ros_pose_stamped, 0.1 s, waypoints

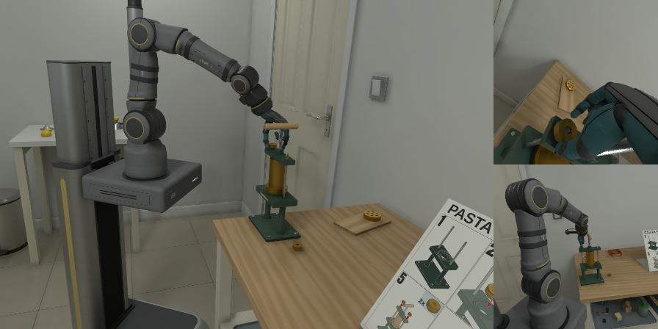R 462 67 250, 0 0 -100, 91 42 0, 24, tips 9 12 105, 13 62 106, 6 36 62. Base. Camera 649 -935 503, -25 92 -30, 96 28 5
pose: {position: {x: 0.4624, y: 0.0669, z: 0.2503}, orientation: {x: 0.537, y: 0.843, z: -0.001, w: 0.001}}
gripper: {position: 0.0243}
thumb: {thumb_x: 0.0094, thumb_y: 0.0123, thumb_z: 0.1046}
index: {index_x: 0.0132, index_y: 0.0621, index_z: 0.1057}
middle: {middle_x: 0.0056, middle_y: 0.0364, middle_z: 0.0620}
base: {forward: 0.0000, left: 0.0000, turn_left: 0.000}

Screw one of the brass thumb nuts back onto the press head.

pose: {position: {x: 0.4680, y: 0.0854, z: 0.2504}, orientation: {x: 0.533, y: 0.846, z: 0.000, w: 0.001}}
gripper: {position: 0.0130}
thumb: {thumb_x: 0.0143, thumb_y: 0.0189, thumb_z: 0.1047}
index: {index_x: 0.0132, index_y: 0.0622, index_z: 0.1057}
middle: {middle_x: 0.0056, middle_y: 0.0365, middle_z: 0.0622}
base: {forward: 0.0001, left: -0.0001, turn_left: 0.000}
